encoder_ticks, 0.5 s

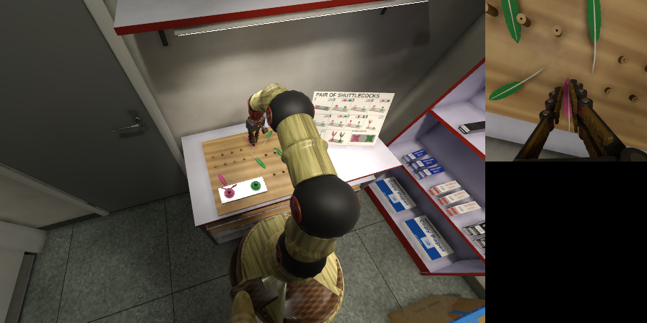R joints 12 14 63 55 0 47 -27, 635 -131 48, 0 0 -100, -26 97 0, 14. Torso joints 241. Camera 43 166 898, 49 -19 -85, -35 -94 0
2187,2209,2765,2677,2047,2586,1737,14,241

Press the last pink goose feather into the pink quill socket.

2189,2193,2789,2685,2096,2508,1711,14,241
